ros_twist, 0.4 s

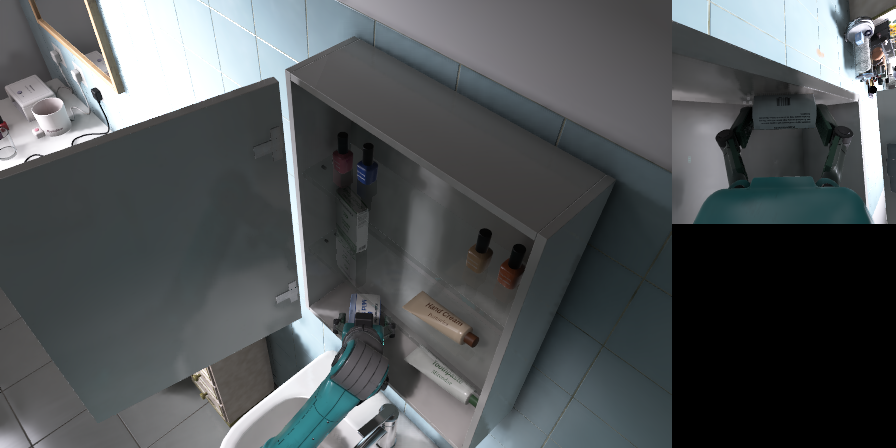R 1068 -93 1233, 58 53 -62, -68 74 0, 76. Camera 607 -542 2203, 45 51 -73, 74 -67 -1

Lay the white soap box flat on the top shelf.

twist: {linear: {x: 0.002, y: 0.001, z: -0.001}, angular: {x: 0.00, y: 0.00, z: 0.00}}
gripper: {position: 0.060}
